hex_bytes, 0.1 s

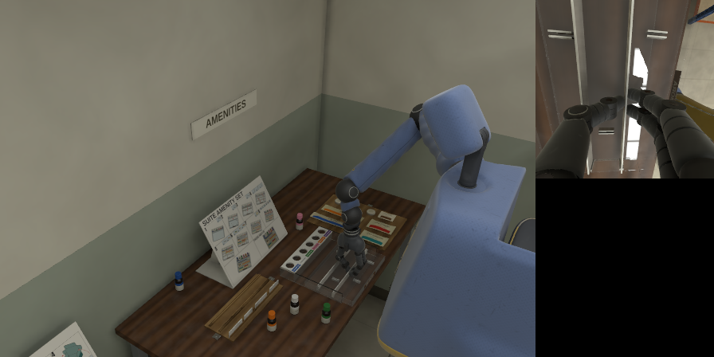R 337 1340 1516, 6 100 -4, 83 -7 -56, 0, tips 0 -10 176, 15 11 178, -15 11 178. Base. Camera 1365, 0 52 86, 100 0 0

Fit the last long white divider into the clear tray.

800800800800800800F988007EA802800816802800815802800800800
